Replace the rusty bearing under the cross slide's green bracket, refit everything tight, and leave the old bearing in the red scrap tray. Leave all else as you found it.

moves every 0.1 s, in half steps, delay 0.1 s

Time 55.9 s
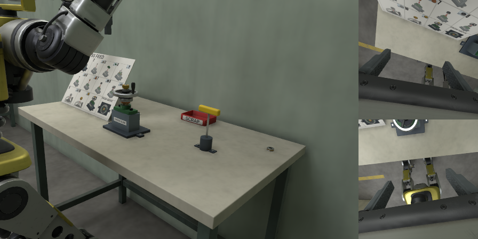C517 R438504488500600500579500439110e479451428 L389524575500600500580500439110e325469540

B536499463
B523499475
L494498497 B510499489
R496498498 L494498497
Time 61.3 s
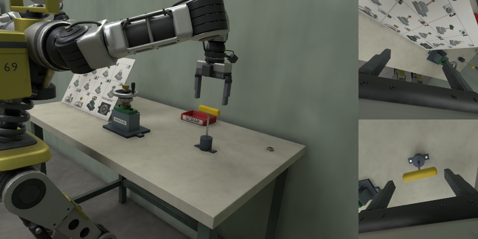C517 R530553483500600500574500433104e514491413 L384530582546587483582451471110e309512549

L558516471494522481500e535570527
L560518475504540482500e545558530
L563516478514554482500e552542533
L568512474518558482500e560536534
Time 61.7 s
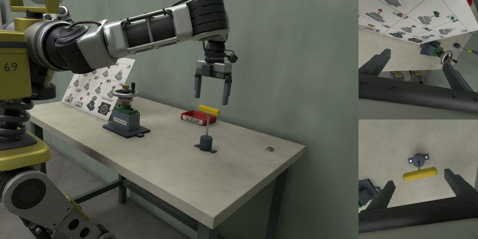C517 R530553483500600500574500433104e514491413 L397534577551581471564442449110e318525556

L573504469522560483500e566526535
L575498465524562483500e572512535
L583488450522566483500e578506534
L590472427520568482500e592498534
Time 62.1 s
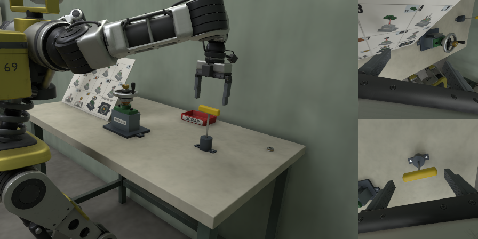C517 R530553483500600500574500433104e514491413 L414533568545581461524448418110e335529564

L590462411520568482500e601486531
L581458404522566485500e602474525
L569460404524566487500e601464517
L557462404526564489500e593450510
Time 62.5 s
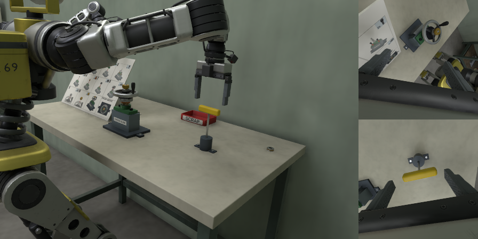C517 R530553483500600500574500433104e514491413 L432525548532584455473463411110e358523570

L546468407527560491500e591444502
L536474412529556494500e585442495
L527478419531552498500e576436488
L518484426530548500500e569440483
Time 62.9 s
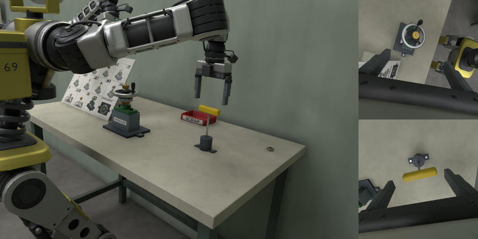C517 R530553483500600500574500433104e514491413 L440519528517592464435483426110e376510569

L513488433528544500500e561442478
L509492443528540502500e554444475
L504496450526536503500e544444473
L501498458524532505500e538450473
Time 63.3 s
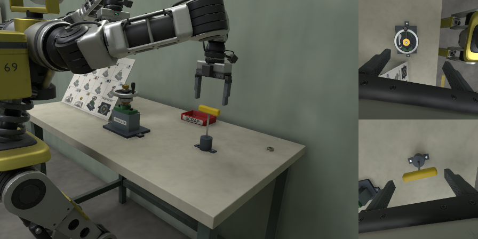C517 R530553483500600500574500433104e514491413 L442517515507598481415496447110e388497563

L500500466522526505500e532456474
L500500472520522505500e525464477
L499502478516518502500e519470480
L498502484512514502500e514478484
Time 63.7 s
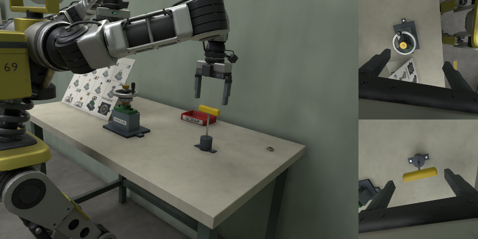C517 R530553483500600500574500433104e514491413 L442517509501600495407500463110e394489558

L499500490510510503500e510482487
L501500494
hold
hold
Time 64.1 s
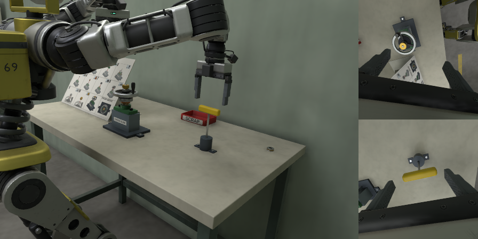C517 R530553483500600500574500433104e514491413 L442517507500600500406500467110e396487556

L505516507500500500460e494498503
L512536516500500500460e485496506
L523558527500500498460e481498510
L530576536500500498460e488516513
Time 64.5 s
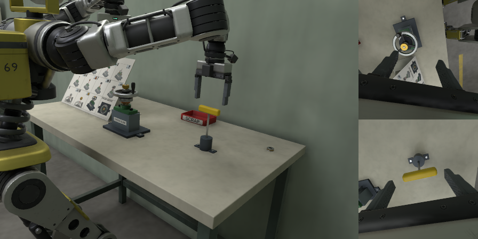C517 R530553483500600500574500433104e514491413 L445524510500600500406500467070e393486557

L532580536500502500468e500534514
L530576534
L523556525
L514534516
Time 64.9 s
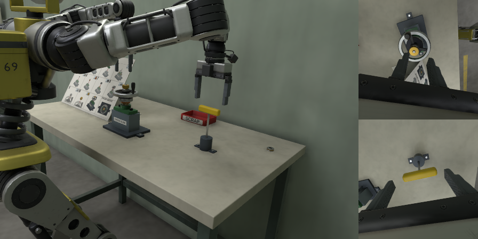C517 R530553483500600500574500433104e514491413 L451540517500600500405500468038e394494560

L505514507
L502504502
hold
hold
L500512500
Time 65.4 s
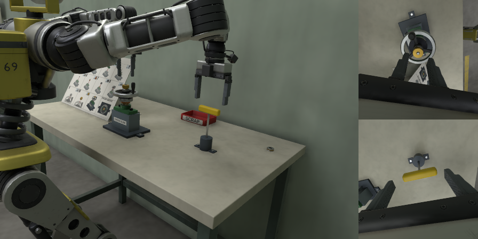C517 R530553483500600500574500433104e514491413 L452542518500600500405500468038e394495560

L500526502
L500540502
L500548502
L500540500
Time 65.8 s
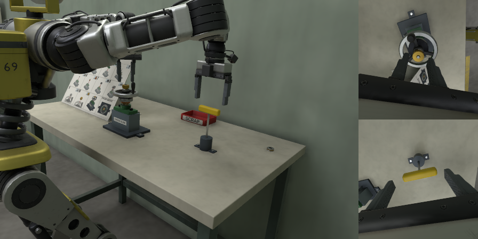C517 R530553483500600500574500433104e514491413 L452550519500600500405500468038e394499561

L500526500
L500512500
hold
hold
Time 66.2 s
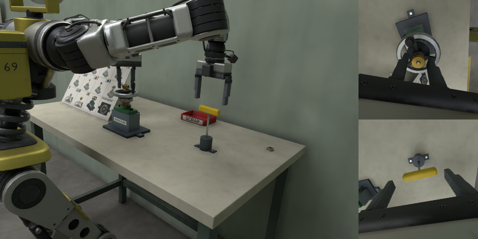C517 R530553483500600500574500433104e514491413 L452554519500600500405500468038e394501562

L500500500500498500462
hold
hold
hold
L500500500500494500500
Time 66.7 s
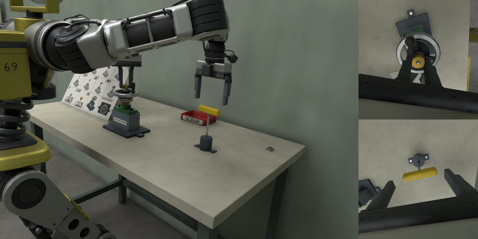C517 R530553483500600500574500433104e514491413 L452554519500600500406500467024e394501561

L500500500500458500500e498492500
L500500500500420498500
L500500500500402498500e498486498
L500500500500398500500
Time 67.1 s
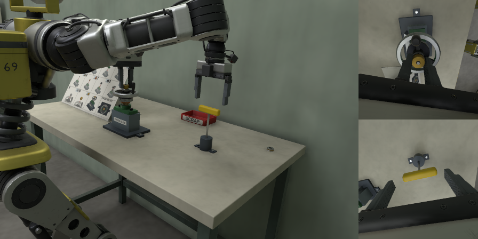C517 R530553483500600500574500433104e514491413 L452554519500600500426500433024e394499561

L500500500500400500500
L500500500500400498500e496482498
L500500500500400498500
L500500500500400500500
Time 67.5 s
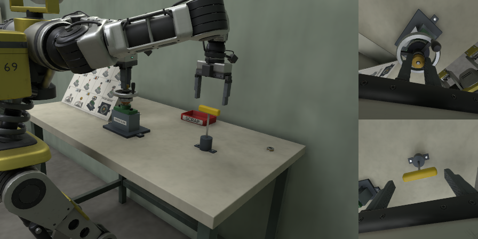C517 R530553483500600500574500433104e514491413 L452554519500600500492500400024e393496561

L500500500500400500500
L500500500500400500500e496484498
L500500500500400500500
L500500500500400500500
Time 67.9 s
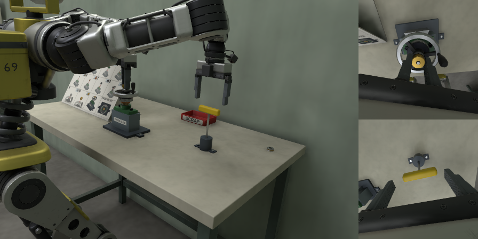C517 R530553483500600500574500433104e514491413 L452554519500600500563500422024e393493560

L500500500500400500500
L500500500500400500500e497480496
L500500500500400498500
L500500500500400500500
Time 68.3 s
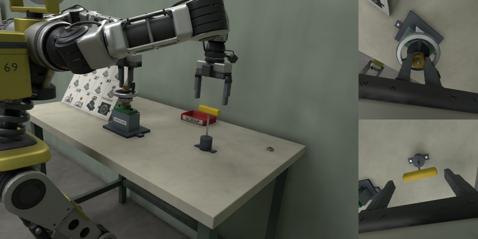C517 R530553483500600500574500433104e514491413 L452554519500600500599500487024e393490559

L500500500500400500500
L500500500500408500500e499478492
L500500500500442500500
hold
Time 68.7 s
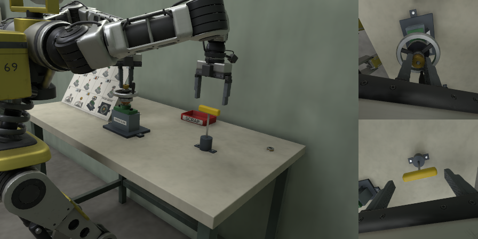C517 R530553483500600500574500433104e514491413 L452554519499600500585501553024e393486558

L500500500500496500500
hold
hold
L500500500500500500510
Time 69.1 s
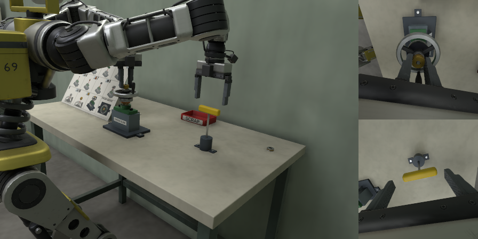C517 R530553483500600500574500433104e514491413 L452554519499600500583501556024e393486558

L500500500500500500509
L500500500500508500500
L500500500500546500500
L500500500500586500500
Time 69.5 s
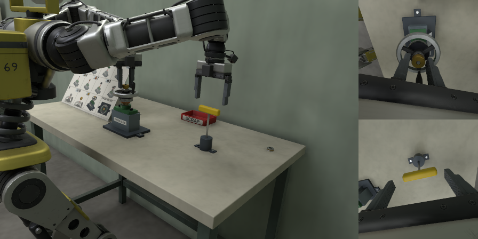C517 R530553483500600500574500433104e514491413 L452553519499600500590501544033e393487558

L500500500500604500500
L500500500500606500500e501514504
L500500500500606500500
L500500500500608500500
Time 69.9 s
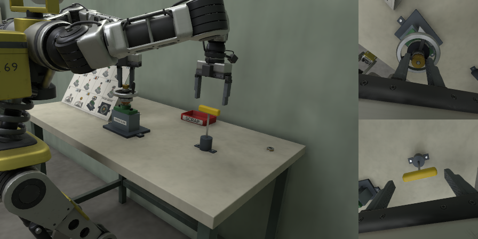C517 R530553483500600500574500433104e514491413 L452553519500600500594500467033e393491559

L500500500500608500500
L500500500500608500500e501516504
L500500500500608500500
L500500500500606500500
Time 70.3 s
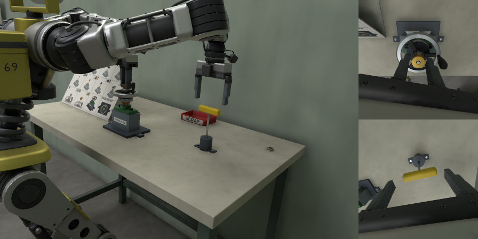C517 R530553483500600500574500433104e514491413 L452553519500600500540500408033e393495561

L500500500500606500500e502512502
L500500500500608500500
L500500500500608500500
L500502500500606500500e502508500
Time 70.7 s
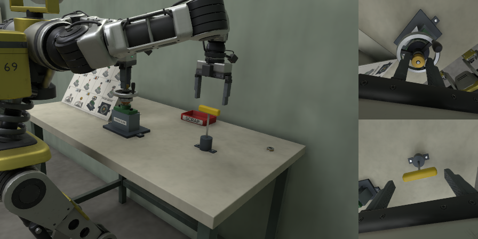C517 R530553483500600500574500433104e514491413 L452553519500600500461500408033e394499561

L500500500500606500500
L500500500502608500500
L500500500500608500500
L500500500500608500500
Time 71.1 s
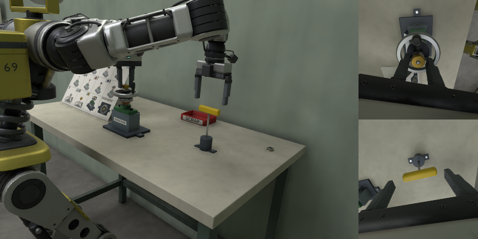C517 R530553483500600500574500433104e514491413 L452553519500600500406500465033e394501562

L502500500500606500500e502506500
L500500500500606500500
L500500500500608500500
L500500500500608500500
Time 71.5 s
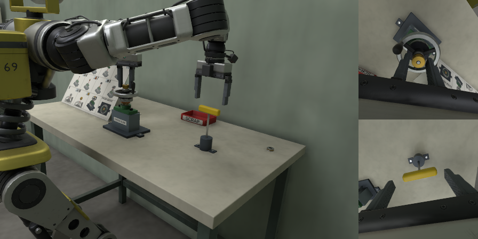C517 R530553483500600500574500433104e514491413 L452553519500600500410500543033e394504562

L500500500500608498500e500504500
L500500500500608498500
L500500500500606500500
L500500500500606500500
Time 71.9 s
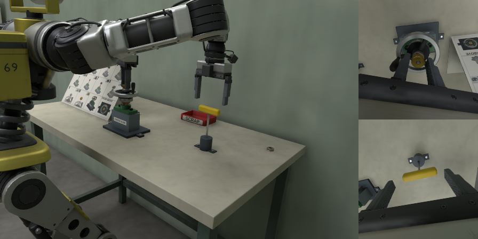C517 R530553483500600500574500433104e514491413 L452553519500600500469500595033e394505562

L500500500502608500500
L500500500502600500500e500500500
L500500500500562500500
L500500500500522500500
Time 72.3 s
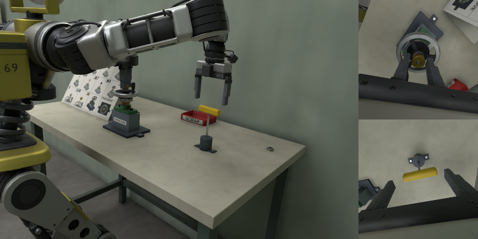C517 R530553483500600500574500433104e514492413 L452554519500600500535500594033e395506562

hold
hold
L500500500500500500467
hold
hold
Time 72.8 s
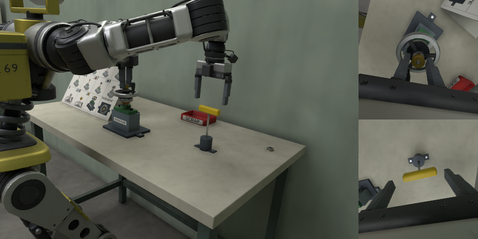C517 R530553483500600500574500433104e514492413 L452554519500600500537500593025e395506562

hold
L500500500500492500500
L500500500500454500500
L500500500500414500500
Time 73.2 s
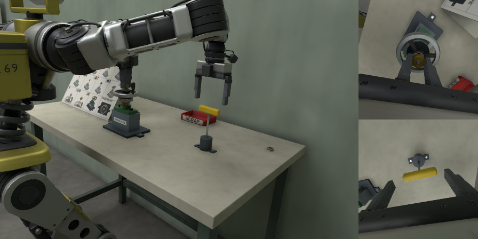C517 R530553483500600500574500433104e514492413 L452554519500600500530500595025e395506562

L500500500500396500500
L500500500500394500500e498486500
L500500500500394498500
L500500500500392498500
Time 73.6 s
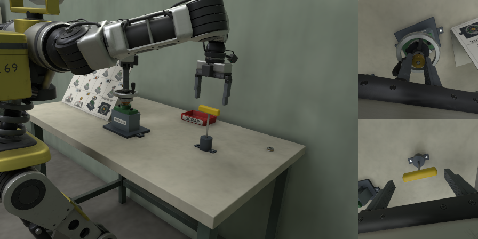C517 R530553483500600500574500433104e514491413 L452553519500600500456500590025e394504562

L500500500498392500500
L500500500498392500500
L500500500500392500500e498488500
L500500500500394498500
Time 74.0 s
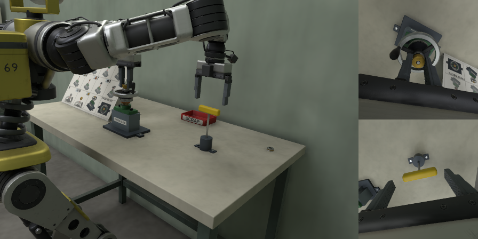C517 R530553483500600500574500433104e514491413 L452553519500600500404500529025e394503562

L500500500500394498500
L500500500500392500500e498484498
L500500500500392500500
L500500500500392500500
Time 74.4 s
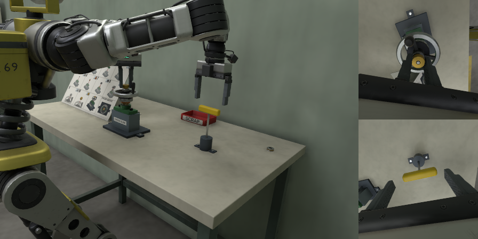C517 R530553483500600500574500433104e514491413 L452553519500600500413500451024e394500561

L500500500500394500500
L500500500500394498500e498486498
L500500500500392498500
L500500500500392500500
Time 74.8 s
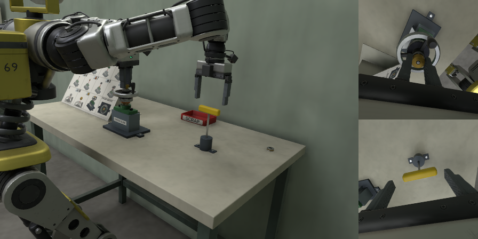C517 R530553483500600500574500433104e514491413 L452553519500600500475500403024e393498561

L500500500500392500500e499482496
L500500500500392500500
L500500500500394500500
L500500500500394500500e499482496
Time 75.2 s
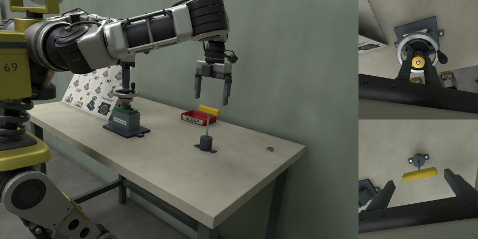C517 R530553483500600500574500433104e514491413 L452553519500600500554500416024e393494560

L500500500500392500500
L500500500500392500500
L500500500500394500500
L500500500500394500500e497478494
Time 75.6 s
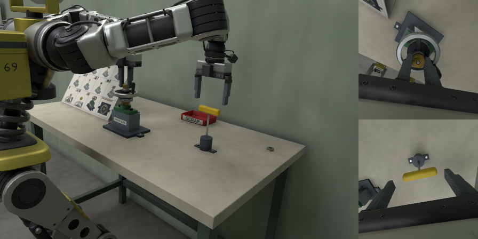C517 R530553483500600500574500433104e514491413 L452553519500600500598500481024e393491559

L500500500500392500500
L500500500500400500500
L500500500500438500500
L500500500500478500500
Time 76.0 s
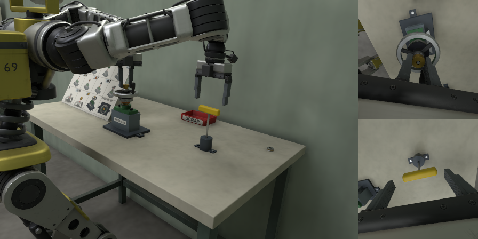C517 R530553483500600500574500433104e514491413 L452553519500600500585500552024e393487558

hold
hold
L500500500500500500510
L500500500500500500509
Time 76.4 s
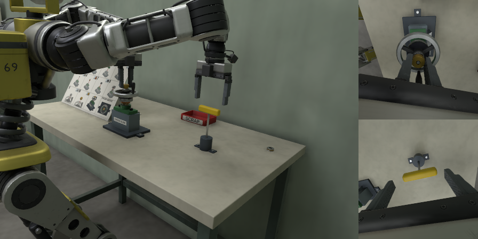C517 R530553483500600500574500433104e514491413 L452553519500600500583500556027e393487558

hold
hold
L500500500500524500500
L500500500500568500500e499508504
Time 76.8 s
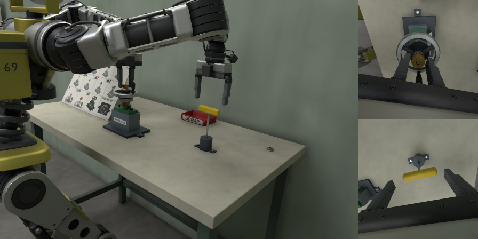C517 R530553483500600500574500433104e514491413 L452553519500600500587500550033e393488558

L500500500500596500500
L500500500500606500500
L500500500500608500500
L500500500500608500500e501514504
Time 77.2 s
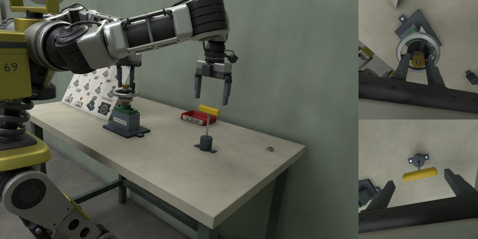C517 R530553483500600500574500433104e514491413 L452553519500600500597500475033e393492560

L500500500500606500500
L500500500500606500500
L500500500500608500500
L500500500500608500500e502512502
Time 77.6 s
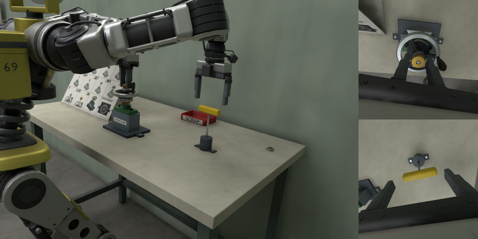C517 R530553483500600500574500433104e514491413 L452553519500600500549500413033e393495561

L500500500500606500500
L500500500500606500500
L500500500500608500500e502512502
L500500500502608500500
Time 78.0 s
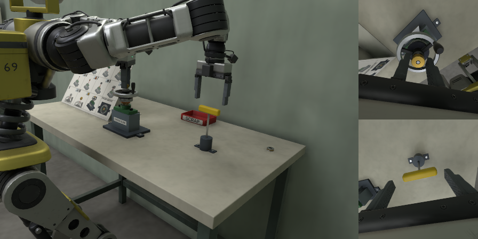C517 R530553483500600500574500433104e514491413 L452553519500600499471499404033e393498561

L500500500502608500500
L500502500500606500500
L500500500500606500500e500510502
L500500500500608500500
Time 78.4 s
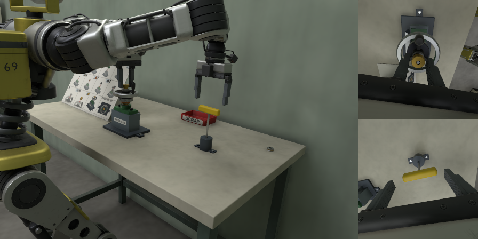C517 R530553483500600500574500433104e514491413 L452553519500600500411500455033e394501562

L500500500500608500500
L500500500500606500500e502508500
L500500500502606500500
L500500500502608500500
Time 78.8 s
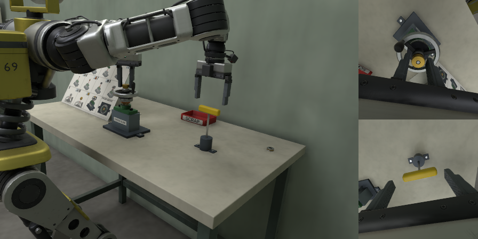C517 R530553483500600500574500433104e514491413 L452553519500600500406500534033e394503562

L500500500500608500500e502510500
L500500500500608500500
L500500500500606500500
L500500500500606500500e500504500
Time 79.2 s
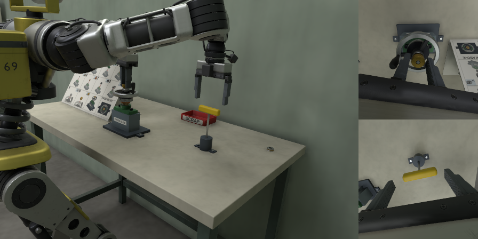C517 R530553483500600500574500433104e514491413 L452553519500600500460500592033e395506562

L502500500500608500500
L500500500500608500500
L500500500500582500500
L500500500500540500500
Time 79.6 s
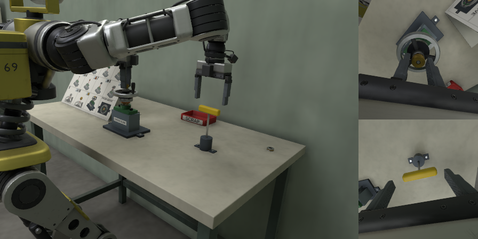C517 R530553483500600500574500433104e514491413 L452553519500600500532500595033e395507562

hold
hold
L500500500500498500467
hold
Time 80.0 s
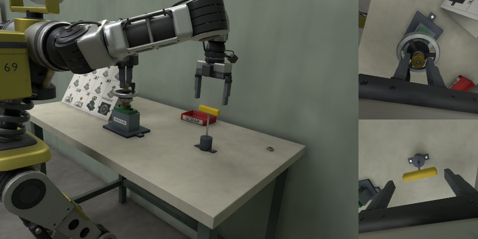C517 R530553483500600500574500433104e514491413 L452553519500600500537500593025e395507562

L500500500500500500500
hold
L500500500500492500500
L500500500500454500500e498490500
L500500500500416500500
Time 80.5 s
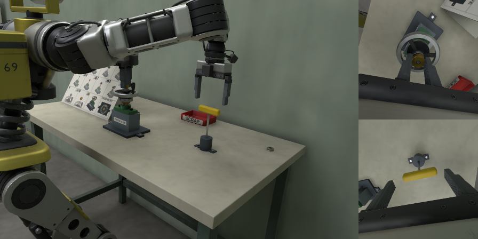C517 R530553483500600500574500433104e514492413 L452553519500600500530500595025e395507562

L500500500500398500500
L500500500500394500500
L500500500500392500500
L500500500500392500500e498486500
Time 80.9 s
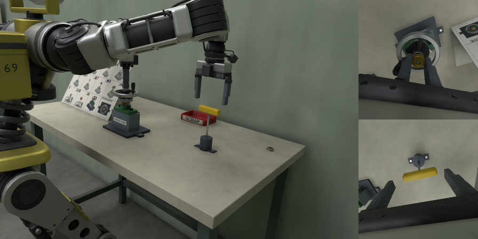C517 R530553483500600500574500433104e514492413 L452553519500600500456500590025e395505562

L500500500500392500500
L500500500500392500500
L500500500500392500500
L500500500500394500500e498488500
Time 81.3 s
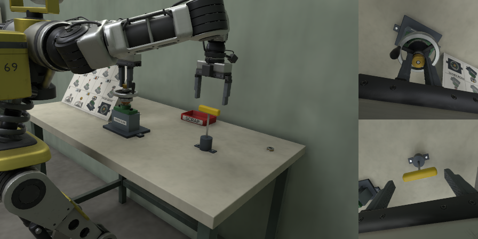C517 R530553483500600500574500433104e514491413 L452553519500600500404500529025e394503562

L500500500500394500500
L500500500500392500500
L500500500500392500500e498486498
L500500500500392500500
